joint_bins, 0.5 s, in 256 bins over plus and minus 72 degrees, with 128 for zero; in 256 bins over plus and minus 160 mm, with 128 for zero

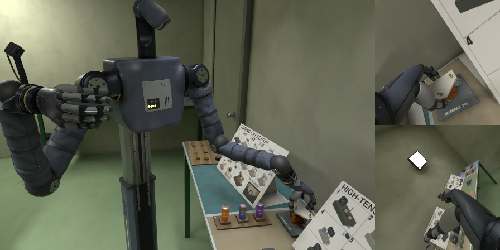R joints 13 36 44 129 91 -77 74, 423 -315 602, 32 95 -4, 95 -32 -1, 96, tips 15 -12 123, 21 106 124, 4 106 125, -13 107 122, -28 104 102. L joints 14 12 0 82 -19 -77 60, 547 387 72, 0 -1 -100, -51 -86 0, 56, tips 15 -10 124, 24 -81 125, 6 -81 125, -10 -43 56, -22 -42 51. Torso joints 929. Base. Camera 939 -495 711, -75 58 -32, 62 79 0

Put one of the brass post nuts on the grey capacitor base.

128 128 128 128 128 128 128 255 128 128 128 128 128 128 128 128 128 128 128 128 128 128 128 128 128 128 128 128 128 128 200 128 134 128 128 120 128 128 120 128 128 130 134 128 129 133 128 128 128 128
